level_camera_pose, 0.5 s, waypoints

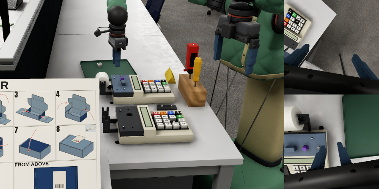R -84 599 1587, 0 100 -1, -34 0 94, 30. L 268 357 986, 0 100 0, 55 0 -84, 110. Base. Camera 711, 2 43 90, 100 -5 0
R479650647500600499466500594030 L567589497500600500555500416110 B500500500

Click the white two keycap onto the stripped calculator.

R459653693500600500458500591030
